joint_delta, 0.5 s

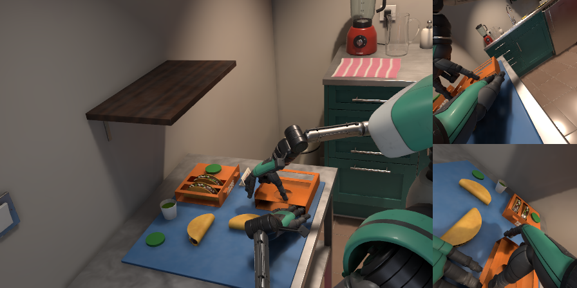R joints 86 45 -78 101 59 -67 42, 579 -115 58, -4 -1 -100, 96 29 -4, 96, tips 15 -12 123, 23 101 126, 6 106 125, -10 40 66, -22 39 60. L joints 45 29 -51 105 70 -56 -22, 452 -57 -18, -1 -28 -96, -30 92 -26, 30, tips 56 -104 74, 27 -144 97, 4 -154 102, -19 -138 104, -40 -123 85. Torso joints 213. Base. Camera -112 759 827, 63 -63 -46, -74 -66 -12

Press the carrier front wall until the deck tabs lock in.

R499500500501498501502500t500500500i500504498m500500500r501500500l500500500 L479552524543528494492499t500500500i500500500m500500500r501499499l500500500 B500500500
